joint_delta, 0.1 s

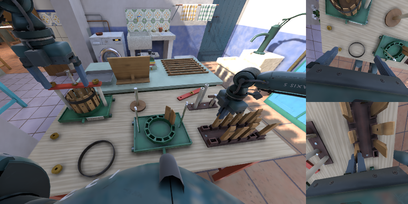R joints 109 51 -121 99 -80 74 -63, 472 -280 118, -1 -1 -100, -96 -27 1, 6. L joints 146 67 -124 110 -64 103 -125, 369 337 319, -2 1 -100, 26 -96 -1, 110. Torso joints 336. Base. Head 7 43. Camera 111 10 509, 73 9 -68, 12 -99 0

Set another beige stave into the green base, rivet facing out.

R507502503502503507500494 B500500500
